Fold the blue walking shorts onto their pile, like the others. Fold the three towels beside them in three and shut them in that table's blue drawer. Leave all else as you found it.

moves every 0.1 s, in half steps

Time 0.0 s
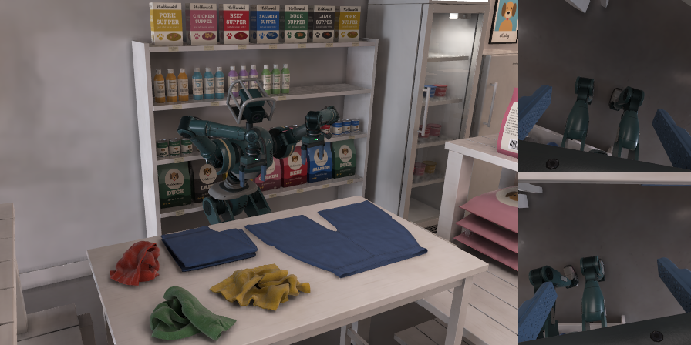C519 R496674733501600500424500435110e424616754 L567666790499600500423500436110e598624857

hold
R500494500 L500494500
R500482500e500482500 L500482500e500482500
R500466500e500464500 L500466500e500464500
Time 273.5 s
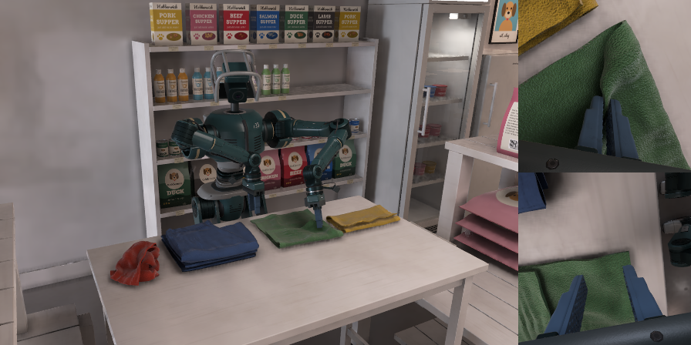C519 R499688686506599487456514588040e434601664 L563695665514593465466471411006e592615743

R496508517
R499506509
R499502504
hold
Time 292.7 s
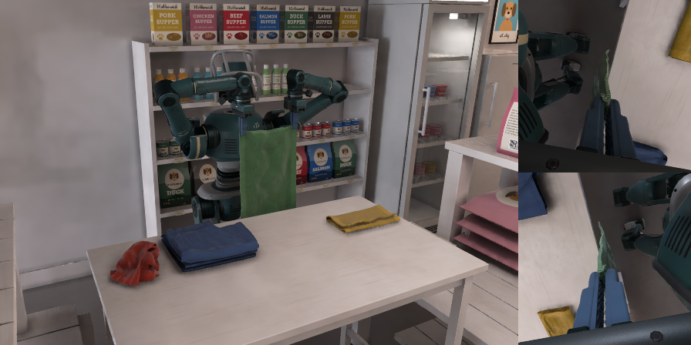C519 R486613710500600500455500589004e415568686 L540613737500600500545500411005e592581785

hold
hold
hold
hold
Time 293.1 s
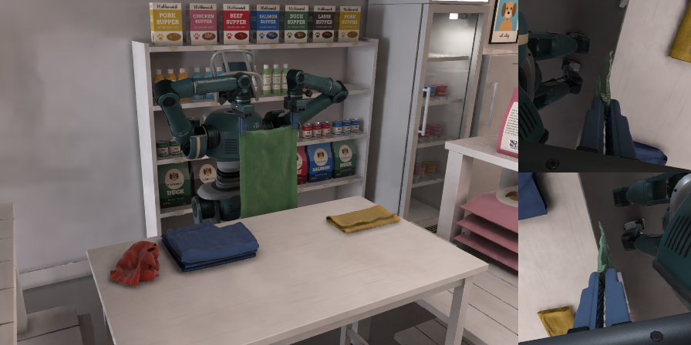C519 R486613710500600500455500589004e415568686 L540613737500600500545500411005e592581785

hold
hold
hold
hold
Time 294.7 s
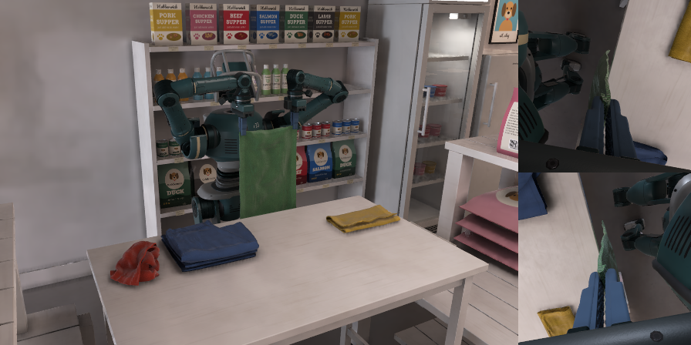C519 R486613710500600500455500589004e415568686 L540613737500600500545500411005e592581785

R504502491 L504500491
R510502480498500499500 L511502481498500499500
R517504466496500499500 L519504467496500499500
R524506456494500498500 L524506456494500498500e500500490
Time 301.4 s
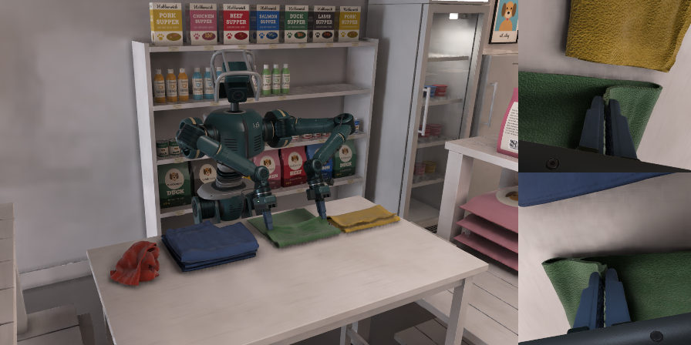C519 R514694654519591463459542581004e440604663 L568694681519591463541458419005e599613756

R495522511 L496520509
R497512505 L498512506
R499504502
hold
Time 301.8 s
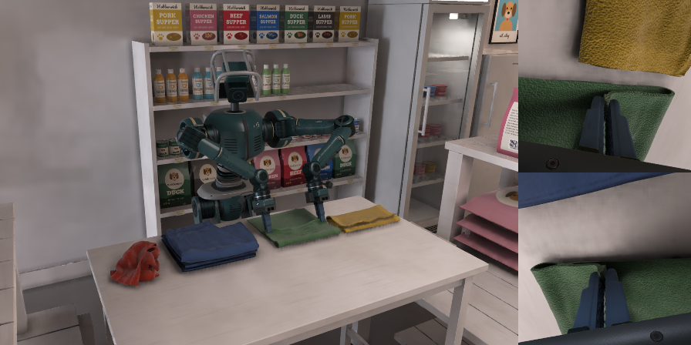C519 R513697656519591462459542581004e441606663 L567697682519591462540458419005e599615756

hold
R500500500500500500510 L500500500500500500510
R500498500502500501514 L500498500502500501514
R499498502503500502500 L498498503503500502500
R497498505504500501513 L497498505505500503514
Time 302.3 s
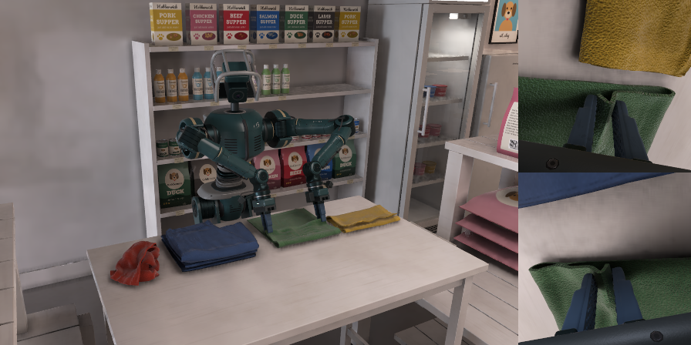C519 R513696656518591464459541582018e441606663 L567696683518591463541459418019e599614756

R496498509508500503500 L495498511508500503500
R493496517509500504509 L491498516509500504509
R485496528513500507500 L484498530513500507500
R477496543516500509500 L480498542516500509500
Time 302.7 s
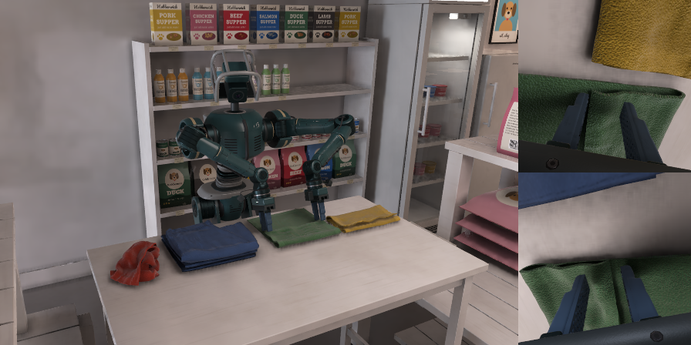C519 R511696660515594470458534584036e440605663 L565696686515594470542466416036e599614757

R476492544516500509500 L477490545514500508500
R478484541513500507503 L480484542513500507503e502484514
R479474539509500504500 L479474539511500505500
R480466538508500506500e490474507 L482468539509500504500
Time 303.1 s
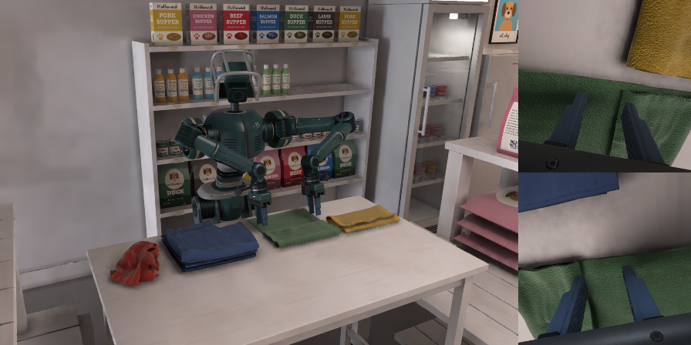C519 R507693669511597479456524587039e437603663 L561693696510597479543476413039e600611760

R482468536508500506500e490474507 L483468537509498504500
R480476538508500506500e489482505 L483476537509498504500
R479488539508500503500e492490501 L482488539507500505500
R478496541e496492502 L480496542505500503500
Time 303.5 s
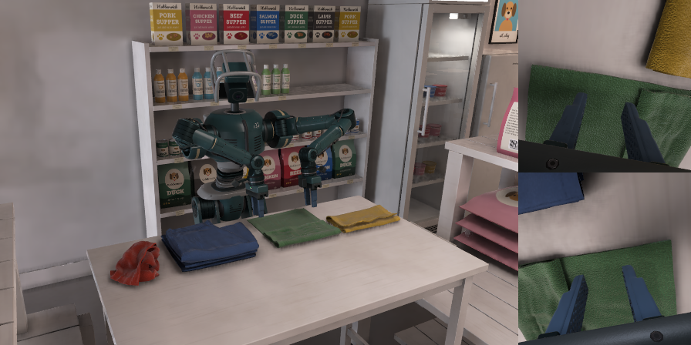C519 R503688677508598484456517588039e435599664 L557688704508598484544482412039e601608764

R477502543503500502500e499494502 L479502544503500502500
R477506543503500502500e502498501 L479506544
R479508539503500502500e504500501 L481508540502500501500
R482510536e504500501 L482510536504500501500
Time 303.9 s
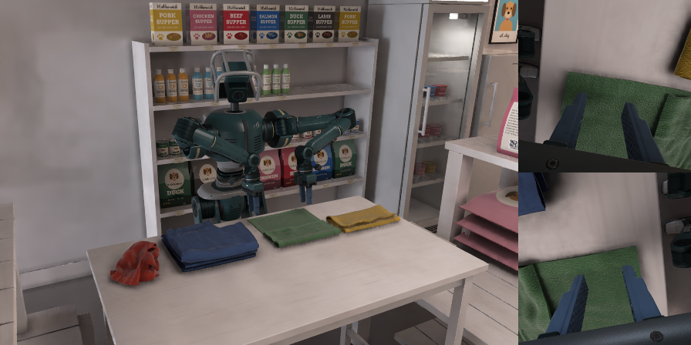C519 R498689686507599486455515588039e435598665 L553689713507599486544484412039e602609767

R485510528502500501500 L486510527
R489508519 L489508519502500501500
R496504509502500501500 L495504511
hold
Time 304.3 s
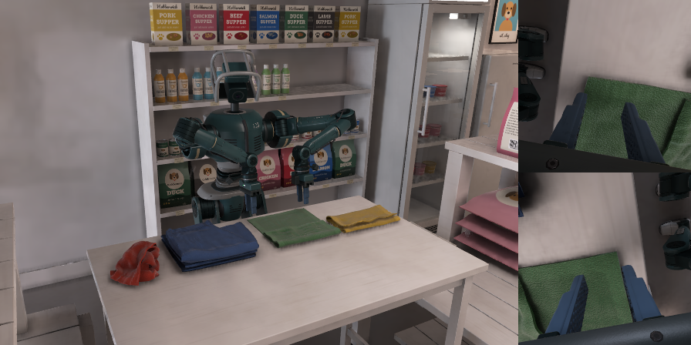C519 R496690690506599487455514588039e436598665 L551690717506599487544486412039e602610768

hold
hold
R500504500 L500504500
R500510500 L500510500
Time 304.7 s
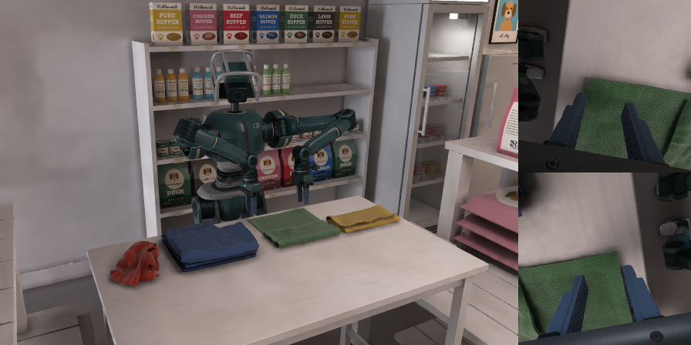C519 R496691690506599487455514588039e436599665 L551691717506599487544486412039e602610768

R501518498 L499518502
R503522500 L499522502502500501500
R503524500502500501500 L499524502
R503524500 L500524500
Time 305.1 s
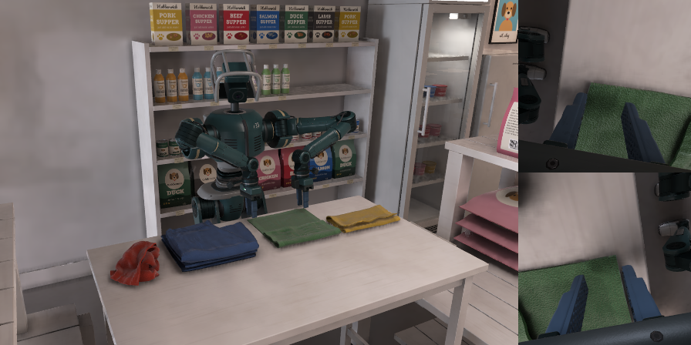C519 R497695690506599488455513588039e438601664 L551695718506599488544487411039e602612767

R501522498 L500522500
R503522500503500500500 L499522502502500501500
R503518500 L499518502
R501514498 L500514500e499500494
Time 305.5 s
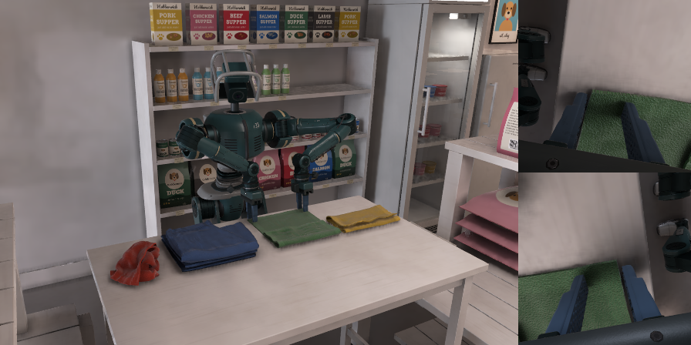C519 R497699690506599489455512589039e439605663 L551699718505599489545488411039e602614765

hold
R500502500
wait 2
R501500498500500500496 L500502500501500498496
R501502498500500500491 L501504498501500498491
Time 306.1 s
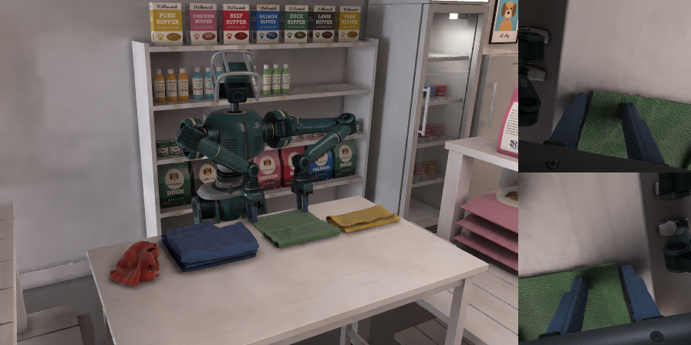C519 R497700689506599489455512589035e439605663 L551700718505599489545488411038e602614764

R502504497 L502504497500500500500
R502504497500500500496 L502504497500500500496
hold
R500502497500500500495 L501502498500500500495
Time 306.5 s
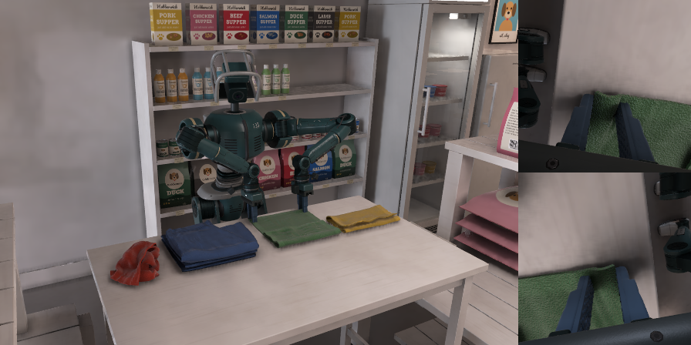C519 R497701689506599489455512589026e439606663 L551700717506599489544488411026e602614764

R501502496 L502502497
R501502496500500500496 L502502497500500500496
R502502497 L502502497
R501502498500500500495 L501502498500500500495
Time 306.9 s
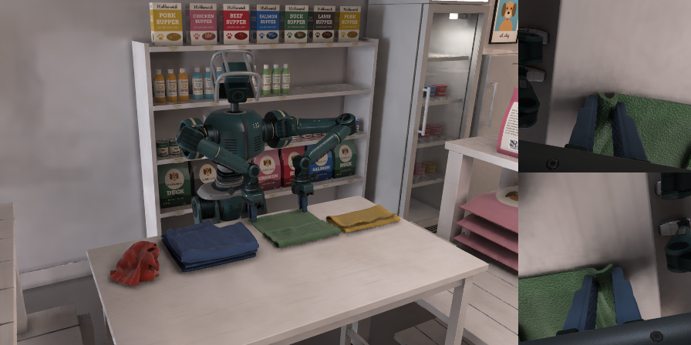C519 R498701688506599489455512589017e439606663 L551701717506599489544488411017e602614764

R502502497 L502502497
hold
R501502498500500500494 L501502498500500500494
R501502498500500500494 L501502498500500500494
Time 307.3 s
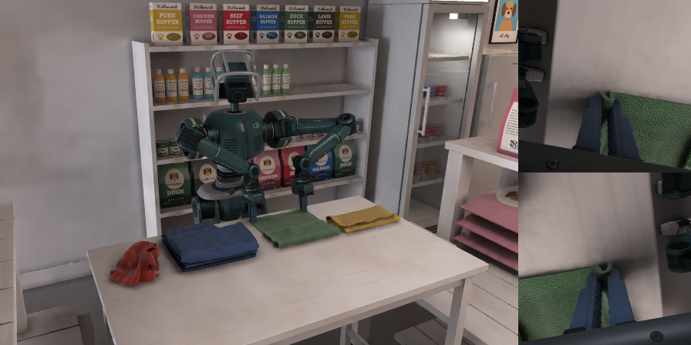C519 R498700688506599489455513589006e439606663 L551701716506599489544487411006e602614764

L500502500
hold
hold
R500502500500500503490 L500502500502500501490
hold
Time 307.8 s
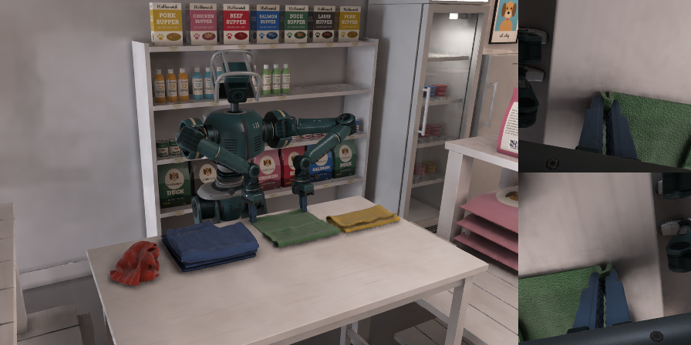C519 R498700688506599489455512589005e439606663 L551700716506599489544488411005e602614764

R500502500500500500500
hold
hold
R500496497 L501496498
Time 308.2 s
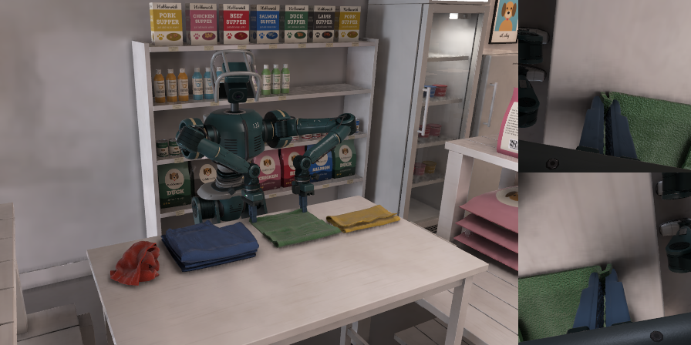C519 R498700688506599489455513589005e439606663 L551700716505599489544488411005e602614764

R501490496 L501488496
R504480491e495482504 L504478491498500499500
R507470487 L505470486
R509466484498500499500 L507466483
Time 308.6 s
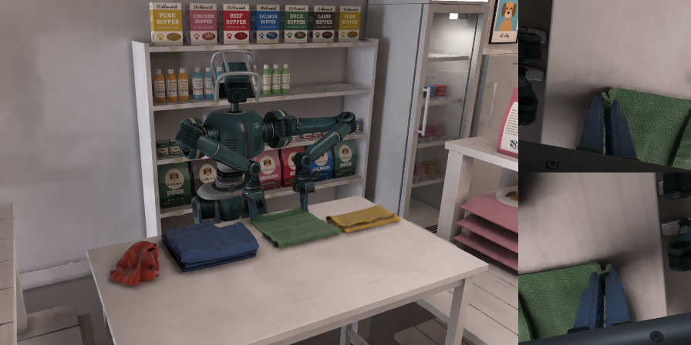C519 R499696686506599489455512589005e438603663 L552696714506599489544487411005e602612765

R508464481 L510466480498500499500
R511466478 L512466477
R513468475502500501500 L512468477502500501500
R514472473503500502500 L514470473505498503500
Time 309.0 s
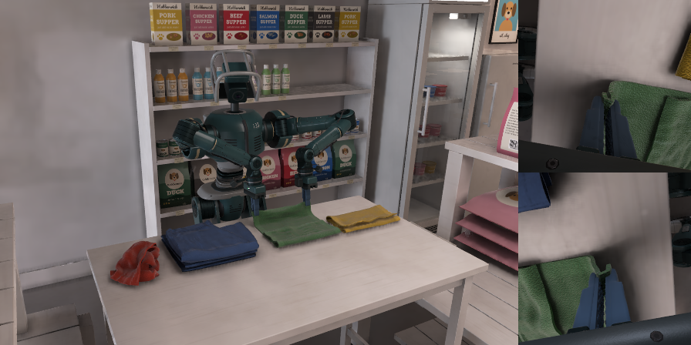C519 R501689682506599489455512589005e435600664 L554689710506599488544487411005e601609765

R515472472507500505500 L516472470507500505500
R518472468508500503500 L518472468509500504500
R517474466508500503500 L517474466508500503500
R518478464507500505500 L518476464508500503500e489488477
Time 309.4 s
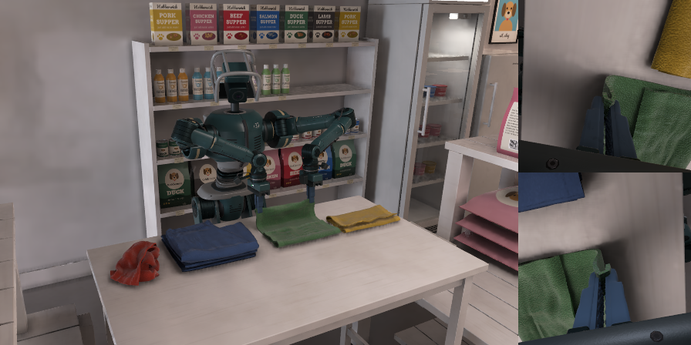C519 R504683675503600494455507589005e434600664 L557683703503600494544494411005e600607763

R520480462508500506500 L520478462508500503500e489488477
R521482463509500504500 L521482463509500504500e489492475
R520486462509500504500 L521488463509500504500
R518492464507500505500 L518492464509498504500
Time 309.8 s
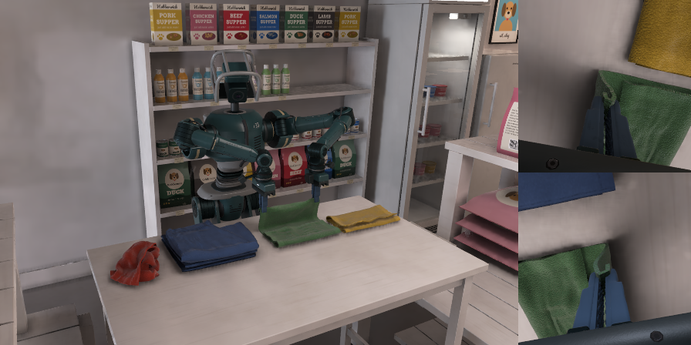C519 R508679667500600501455499589005e436602664 L561679695500600500544500410005e598605758

R518498464508500506500 L518498464509498504500
R518504464509500504500 L520504465509500504500
R520510465509500504500 L520510465508500506500
R518516464509500504500 L521514463509500504500
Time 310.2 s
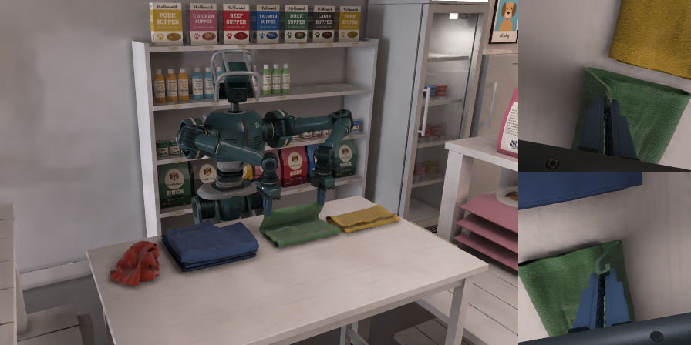C519 R512680660497600507455492589005e441606663 L565680688496600507545508411005e595608751

R520518462508500506500 L520520462511500505500
R520520462508500506500 L518522464511500505500
R520524465511500505500 L519524467509500504500
R519524467511500505500 L518524468509500504500
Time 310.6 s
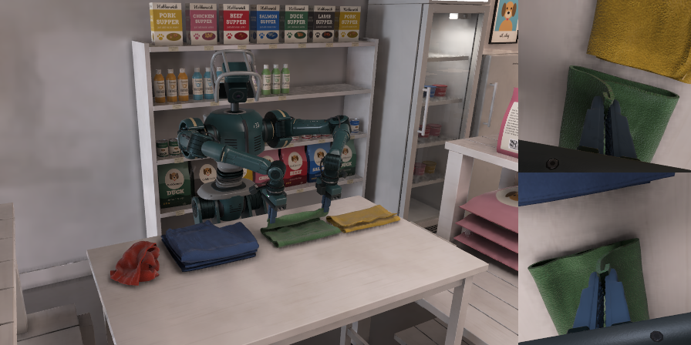C519 R516684652493599515456483588005e449613664 L569684680493599515544516412005e591612743

R516524467508500506500 L516524467509500504500
R515526469508500506500 L516526470509500504500
R514528473509500504500 L515528472509500504500
R513528478508500503500 L515528476509500504500
